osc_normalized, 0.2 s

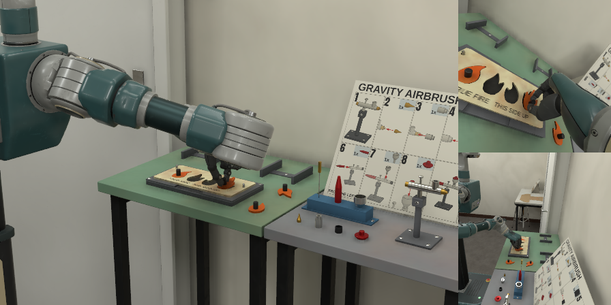R 477 -186 43, 18 1 -98, 98 -3 18, 1, tips 15 35 124, 16 56 125, 6 45 63, -10 43 56, -22 42 51. Base. Camera -880 -1311 683, 74 60 -31, 63 -78 0

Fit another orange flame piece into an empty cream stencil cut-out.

[0.008, 0.001, -0.007, -0.009, 0.070, -0.013, 1.00, 0.000, 0.000, 0.000, 0.000, 0.000, 0.000, 0.000, 0.000, 0.000, 0.000, 0.000, 0.000, 0.000, 0.000, 0.000, 0.000, 0.000, 0.000]
